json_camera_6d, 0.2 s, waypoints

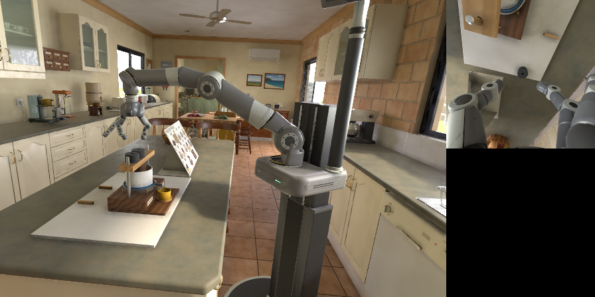R -445 -64 1257, -7 93 35, -99 -2 -16, 67, tips 0 -46 175, 30 125 157, 0 44 178, -30 124 157. Base. Camera 1426, 5 -97 -24
{"arm": {"position": [-0.445, -0.064, 1.257], "rotation": [0.140, 0.361, -0.922, -0.988, -0.015, -0.155], "gripper": 0.067, "thumb": [0.000, -0.046, 0.175], "index": [0.030, 0.125, 0.157], "middle": [0.000, 0.044, 0.178], "ring": [-0.030, 0.124, 0.157]}, "base": [0.000, 0.000, 0.000]}

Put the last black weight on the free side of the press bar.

{"arm": {"position": [-0.459, -0.041, 1.303], "rotation": [0.178, 0.404, -0.897, -0.980, -0.011, -0.199], "gripper": 0.067, "thumb": [0.000, -0.046, 0.176], "index": [0.030, 0.125, 0.157], "middle": [0.000, 0.045, 0.178], "ring": [-0.030, 0.124, 0.158]}, "base": [0.000, 0.000, 0.000]}
